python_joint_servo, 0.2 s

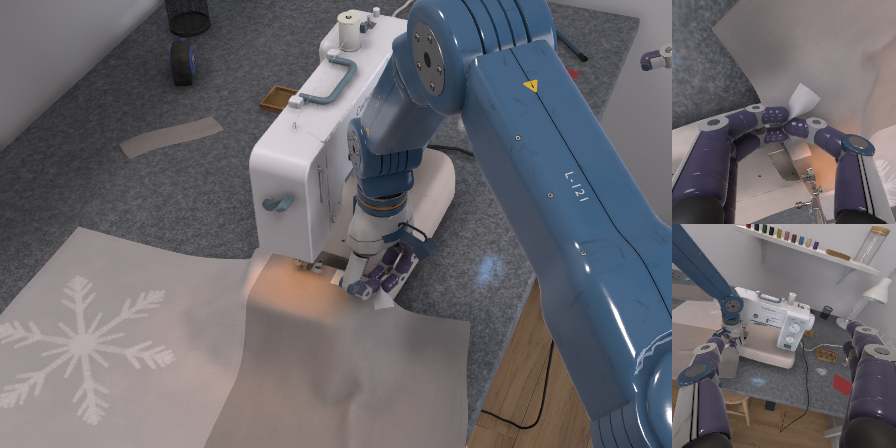R joints 167 7 132 113 -49 -78, 553 -74 1184, 64 72 -29, 77 -57 28, 126, tips 0 -75 146, 12 74 147, -12 74 147. L joints 117 1 82 -5 -34 -64, 600 242 827, 1 4 -100, -39 92 4, 0, tips 0 8 130, 12 -3 131, -12 -2 131. Torso joints 733. Camera -181 548 1732, 69 -23 -69, -35 -94 -4
right.servo_j([2.913, 0.126, 2.299, 1.978, -0.859, -1.367])
right.gripper.move(0.126)
right.move_thumb(0.000, -0.075, 0.146)
right.move_index(0.012, 0.074, 0.147)
right.move_middle(-0.012, 0.074, 0.147)
left.servo_j([2.046, 0.017, 1.434, -0.095, -0.585, -1.111])
left.gripper.move(0.000)
left.move_thumb(0.000, 0.008, 0.130)
left.move_index(0.012, -0.003, 0.131)
left.move_middle(-0.012, -0.002, 0.131)
torso.move(0.733)

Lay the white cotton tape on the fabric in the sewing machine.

right.servo_j([2.913, 0.125, 2.299, 1.979, -0.859, -1.367])
left.servo_j([2.035, 0.021, 1.404, -0.113, -0.610, -1.102])
left.move_thumb(0.000, 0.005, 0.128)
left.move_index(0.012, -0.002, 0.130)
left.move_middle(-0.012, 0.001, 0.130)
